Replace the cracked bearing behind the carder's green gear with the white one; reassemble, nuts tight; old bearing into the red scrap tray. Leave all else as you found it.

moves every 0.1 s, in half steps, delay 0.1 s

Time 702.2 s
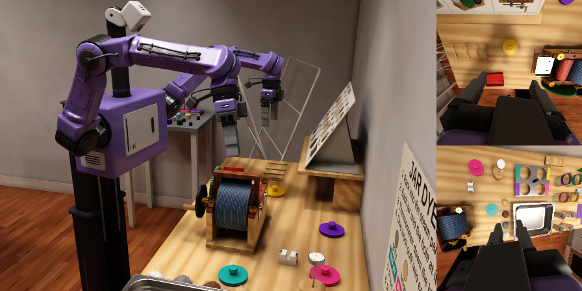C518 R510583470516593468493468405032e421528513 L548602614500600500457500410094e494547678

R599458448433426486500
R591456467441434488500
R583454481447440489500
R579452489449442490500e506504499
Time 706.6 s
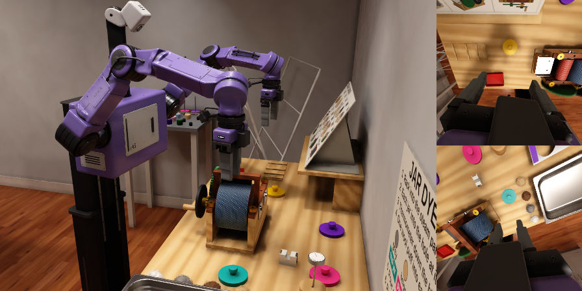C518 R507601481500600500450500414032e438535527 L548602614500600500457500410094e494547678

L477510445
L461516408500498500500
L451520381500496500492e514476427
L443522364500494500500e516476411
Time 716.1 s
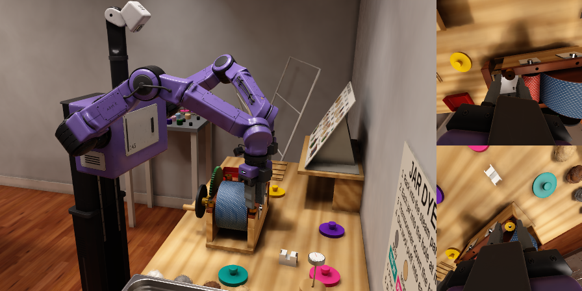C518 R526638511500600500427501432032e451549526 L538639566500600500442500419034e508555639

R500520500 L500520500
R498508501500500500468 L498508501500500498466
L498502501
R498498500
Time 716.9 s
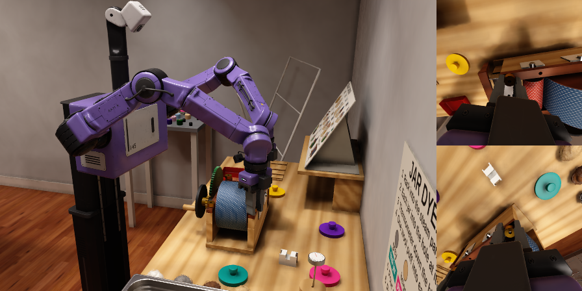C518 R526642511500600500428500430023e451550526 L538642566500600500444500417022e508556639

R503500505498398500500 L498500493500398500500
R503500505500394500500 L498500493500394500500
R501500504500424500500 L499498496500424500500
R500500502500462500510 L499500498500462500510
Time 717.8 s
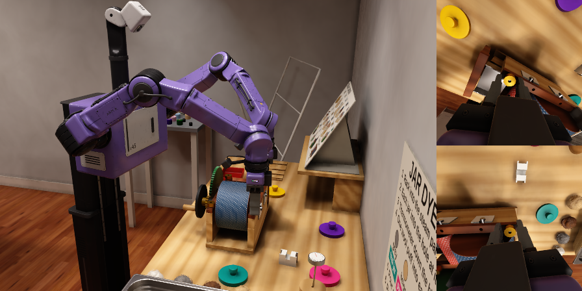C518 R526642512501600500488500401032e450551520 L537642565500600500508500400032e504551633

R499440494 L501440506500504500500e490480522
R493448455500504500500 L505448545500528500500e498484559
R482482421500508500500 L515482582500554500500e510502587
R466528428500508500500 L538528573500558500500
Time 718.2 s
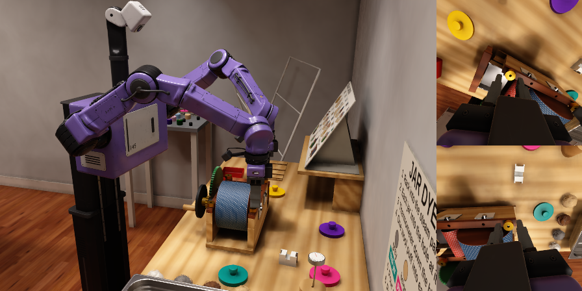C518 R526634510501600500487500401032e448548519 L538635567500600500503500400032e503548637

R457556465500506500500 L553556534500544500500
R469550501 L540550495502524500500
R493526519 L510526478
R530506513 L466506486
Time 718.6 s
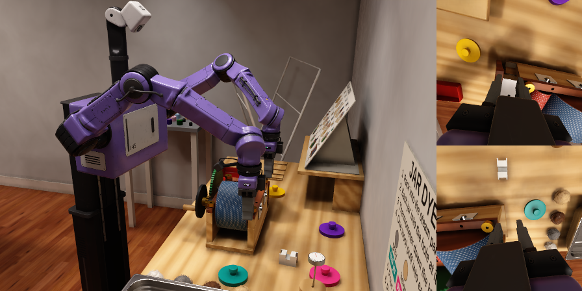C518 R520641501501600500483500401032e446547515 L545641576500600500474500403032e507554644

R553498503 L439500504e489480518
R549500492 L447500516e489482528
R525500490 L474500512
R480500497 L522500501
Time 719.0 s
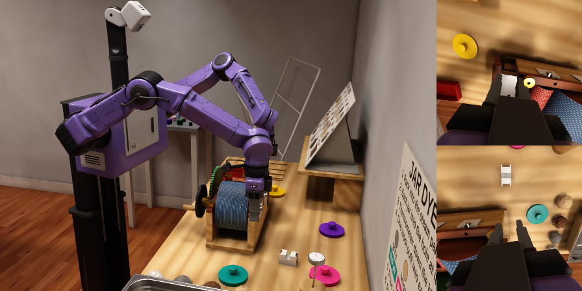C518 R526642502500600499483500401032e451553516 L538642575501600500473501404032e506552644

R445500505 L554498491
R448498512 L547500483
R476498515 L518500484
R523500506 L474500496
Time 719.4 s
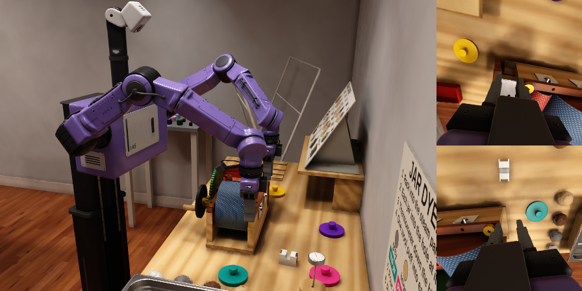C518 R521642502501600500483500401032e447548516 L544642574500600500473500404032e507554642

R557500495 L446500509e490478524
R554500491 L447500514
R527500490 L472500512
R478502497 L518500500
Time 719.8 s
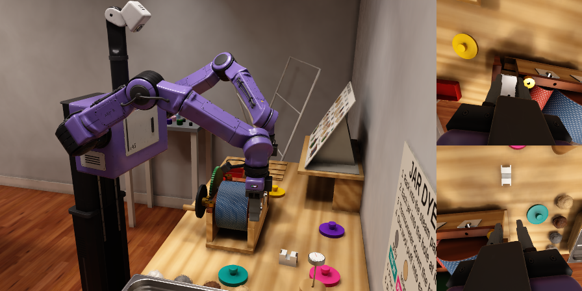C518 R526642502500600500483500401032e451552516 L538642575500600501474501404032e506552644

R444500503 L554498491
R448498512 L547500483
R476498515 L520500484
R515500508 L483500492
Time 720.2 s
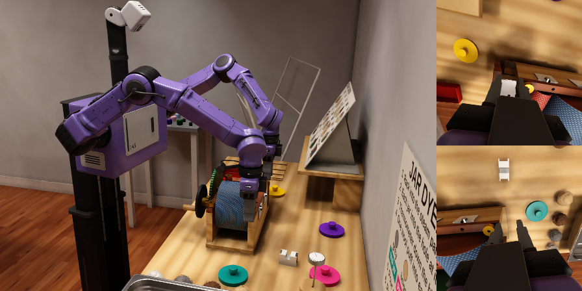C518 R520642502501600500483500401032e447547516 L544642574500600500473500404032e508554642

R537500501 L465500502
R535500498 L464500504
R522502501
hold
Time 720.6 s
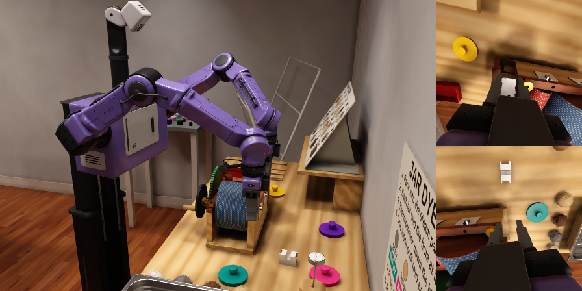C518 R524642503500600499483499401032e449550516 L541642574500600501473501404032e507552643

hold
hold
hold
R514502503 L482502498e500502510
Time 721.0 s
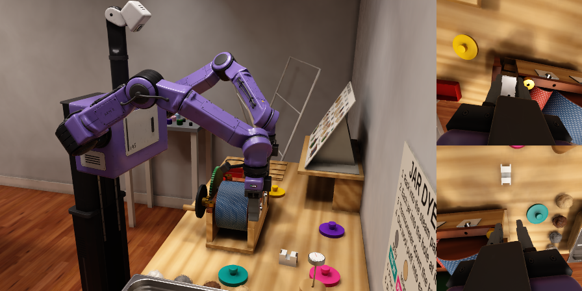C518 R525642502500600499483499401032e450551516 L540642575501600501474501403031e506552643

R522502501 L473502502
R521502497 L476502506
R506502491 L496502507
R466500496 L537500499
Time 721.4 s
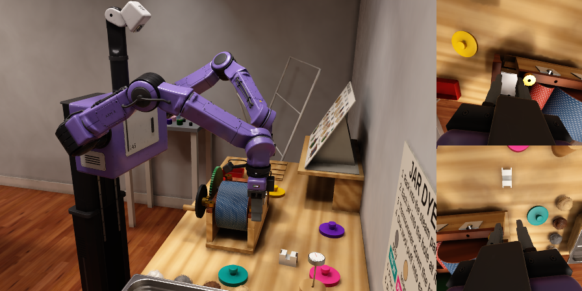C518 R527642502500600500483500401032e451553516 L537642575500600500474500404032e506552645

R429500505500502500500 L571500487
R434498517 L561498480
R469500517 L523498481
R529500507 L468498496e496490509
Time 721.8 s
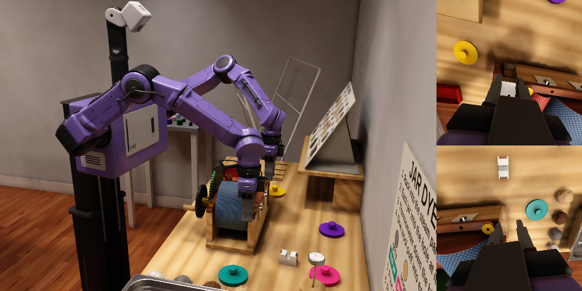C518 R519642503501600500482500402032e446546516 L546642574500600500473500404032e508555641

R572500493 L431500512
R567500486 L434502519
R532500487 L465502516
R472502497 L523502499
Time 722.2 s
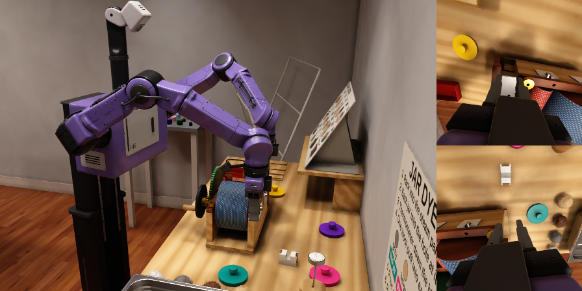C518 R526642502500600499483499402032e451552516 L539642575501600501474501404031e506552644

R431500506 L567500488
R437498515 L561500478
R471498518 L525500481
R531500508 L468500496e496492509
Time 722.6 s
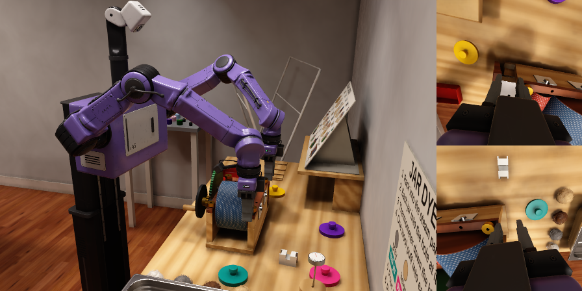C518 R519642503501600500482500402032e446546516 L546642574500600500473500404032e508555641

R569500494 L431500514
R567500488 L432500518
R532502487 L468500515
R474502496 L525500500
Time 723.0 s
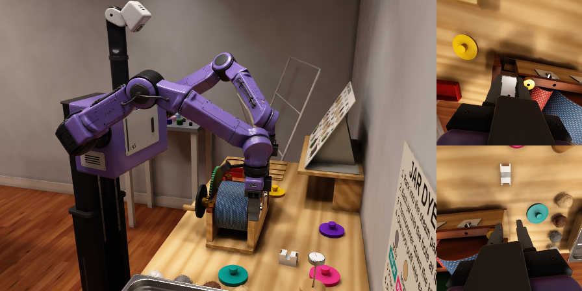C518 R526642502500600499483499402032e451552516 L539642575501600500474501404032e506552644

R431500506 L567500488
R434498517 L561500480
R471498518 L525500481
R532500506 L468500496e496492509
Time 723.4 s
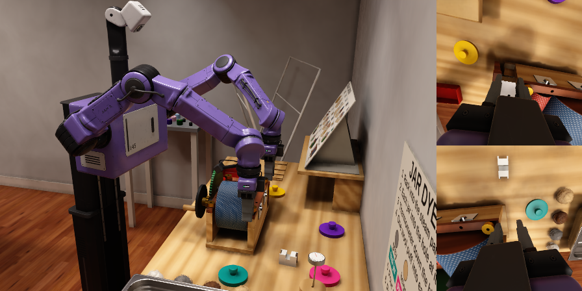C518 R519642503501600500482500402032e446546516 L546642574500600500473500404032e508555641

R572500493 L431500512e486474532
R567502486 L434500519
R532502487 L468500515
R472502497 L525500500
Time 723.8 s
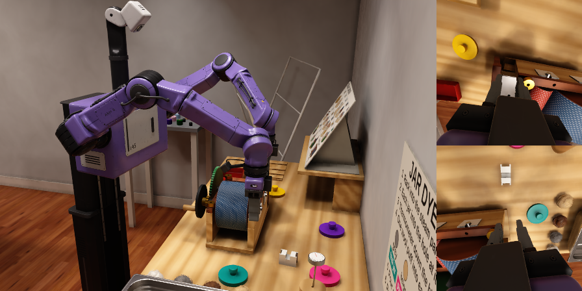C518 R526642502500600499483499402032e451552516 L539642575501600501474501404032e506552644

R431500506 L567500488
R434498517 L561500480
R471498518 L523500481
R531500508 L468500496e496492509
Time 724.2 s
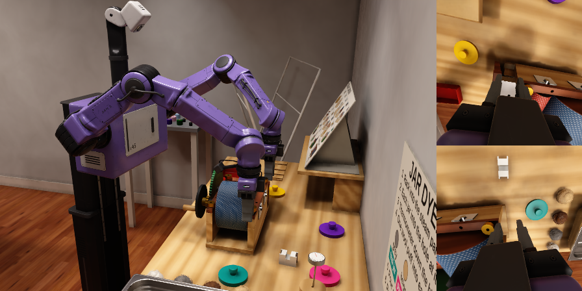C518 R519642503501600500482500402032e446546516 L546642574500600500473500404032e508555641

R572500493 L431500512
R567500488 L434500519
R532502487 L468502515
R472502497 L525502500
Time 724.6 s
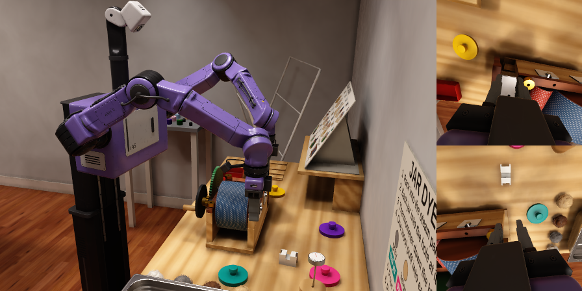C518 R527642502500600500483500402032e451553516 L538642575500600500473500404032e506551645

R431500506 L567500488
R435498515 L561498480
R471498518 L523498481
R529500507 L468500496e496492509
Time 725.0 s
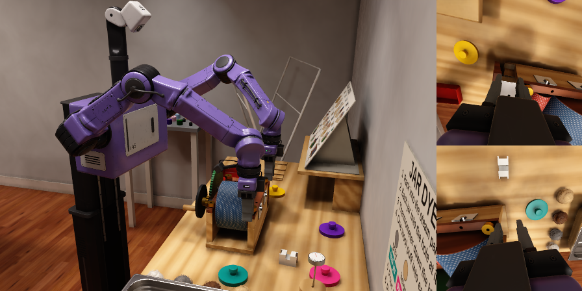C518 R519642503501600500482500402032e446546516 L546642574500600500473500404032e508555641

R571500495 L431500512
R567500486 L434502519
R532502487 L468502515
R472502497 L525502500
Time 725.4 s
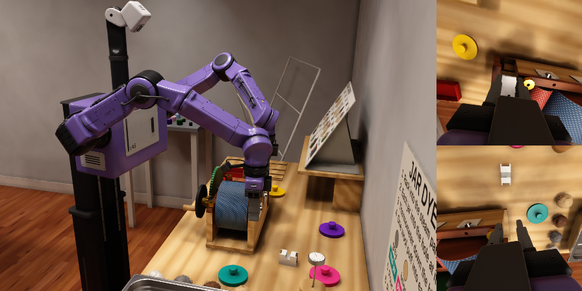C518 R526642502500600499483499402032e451552516 L539642575501600501474501404031e506552644

R431500506 L567500488
R437498515 L561498480
R465498518 L530500479
R490500514 L508500485
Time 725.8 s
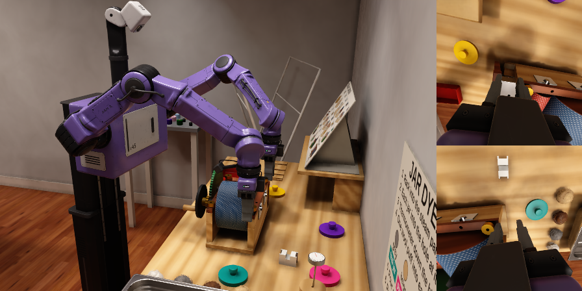C518 R519642503501600500482500402032e446546517 L546642574500600500473500404032e508555641

hold
hold
hold
hold
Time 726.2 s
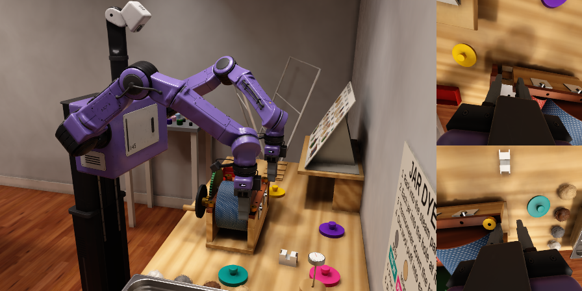C518 R518642505501600500482500402032e446545517 L547642572500600500473500404032e508555639

R539500493 L460500511e494486523
R573500487 L427500521e486472540
R572500485 L426500523
R534500486 L465500516
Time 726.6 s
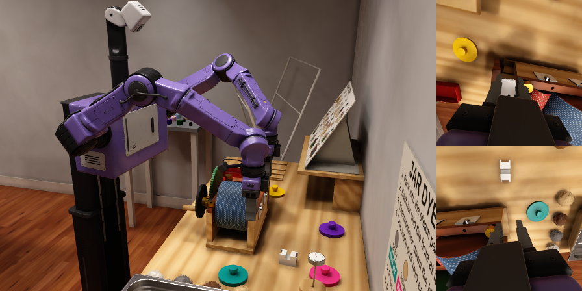C518 R525642502500600500483500402032e449549517 L540642575501600500474501404031e507553643

R481500495 L518500500
R444500503 L554500491
R449498514 L547500483
R478500515 L518500484
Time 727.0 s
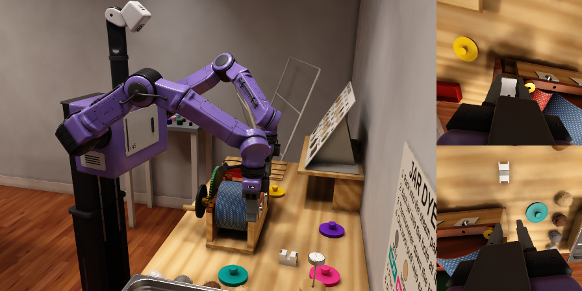C518 R521642502501600500482500402032e449550516 L543642575500600500474500404032e507553644

R525500506 L474500496
R555500495 L446500509e488480524
R554500491 L447500514
R527500490 L472500512
